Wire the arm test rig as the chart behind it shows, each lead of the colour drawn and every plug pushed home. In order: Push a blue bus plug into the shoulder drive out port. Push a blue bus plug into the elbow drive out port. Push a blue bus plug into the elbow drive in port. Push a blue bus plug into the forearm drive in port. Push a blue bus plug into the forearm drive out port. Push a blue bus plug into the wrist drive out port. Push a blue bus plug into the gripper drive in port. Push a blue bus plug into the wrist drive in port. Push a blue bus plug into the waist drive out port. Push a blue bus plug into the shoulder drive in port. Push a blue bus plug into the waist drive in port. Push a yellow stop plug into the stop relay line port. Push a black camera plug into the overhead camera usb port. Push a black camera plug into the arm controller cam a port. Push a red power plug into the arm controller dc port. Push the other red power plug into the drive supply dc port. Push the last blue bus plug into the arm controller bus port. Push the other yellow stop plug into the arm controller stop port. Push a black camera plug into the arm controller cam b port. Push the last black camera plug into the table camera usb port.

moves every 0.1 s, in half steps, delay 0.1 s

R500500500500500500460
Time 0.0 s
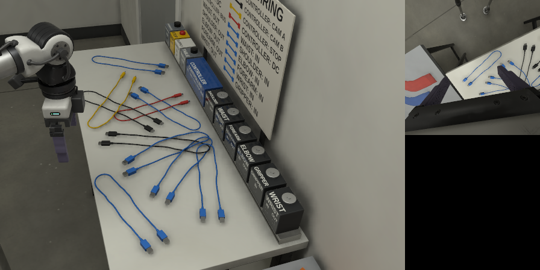C540 R436658433500600501491499600110e367609375

R507504504500508500460
R515508509497520501460e523492505
R530516521496538500460e551498505
R543524529494554501460e575510504
R551530536493566500460e590512511
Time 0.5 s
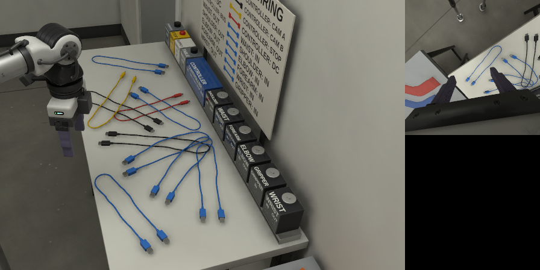C540 R441661437499600499515502599069e376609376

R554532538491572499461e594514516
R556532539492574497500e589506524
R556532539493576496500e587512526
R556532539491576495500e584510531
R556532542490574494500e586520532
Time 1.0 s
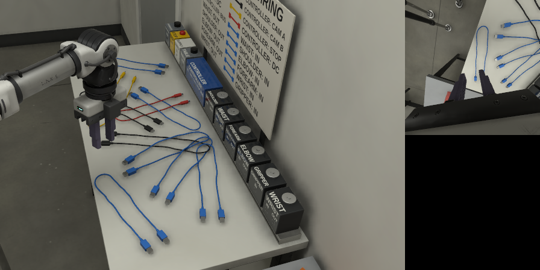C540 R453669445497600493566507575030e394611380

R557532540490574494500e579510539
R557532540491574492500
R556532539491574492500
R555532541490574489500
R554532538490572489500
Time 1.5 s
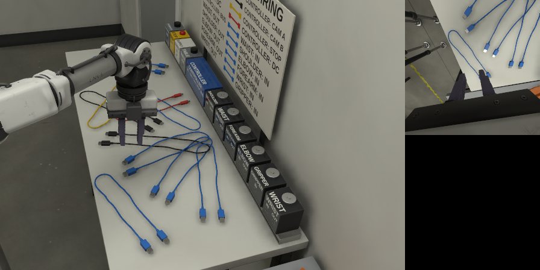C540 R469678456495599486599507513030e417612393

R552530537490570489500e555492555
R544524532492558490500e545492549
R533518523493544493500
R520510513496526495500
R509504505
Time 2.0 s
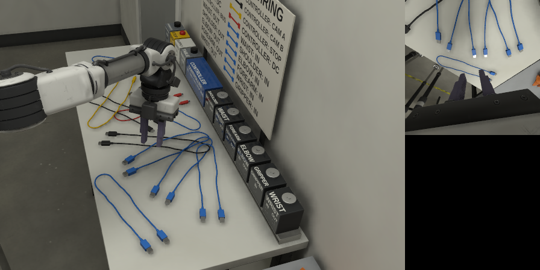C540 R478684463493598481595501470030e426611403

hold
R499500502
hold
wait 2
R500516500
R503538499
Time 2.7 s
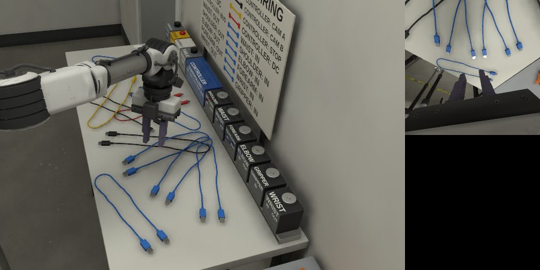C540 R479684464494598481595500468030e428612404

R504564500
R506580501e518536504
R505590503e518542502
R506588501e518542504
R503572502
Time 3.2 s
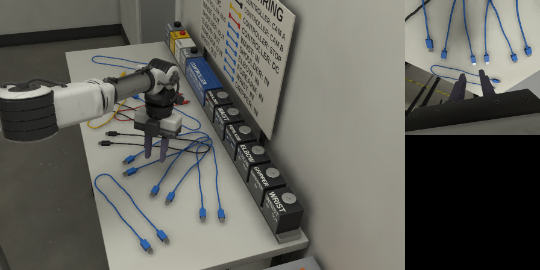C540 R480702464493598481595500468030e432621404

R503550502501500498500
R502524501
hold
hold
hold
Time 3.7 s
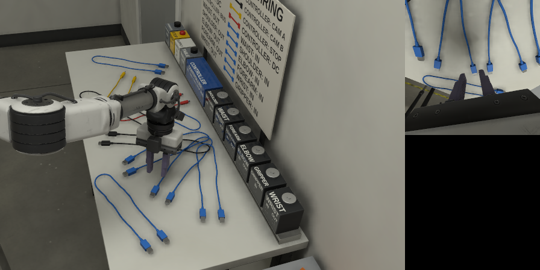C540 R480711464494598481595500468030e433625405

hold
R500516496
R499532490500498500500
R498548485
R497552486499498502500e502520497
R499544490500498500500
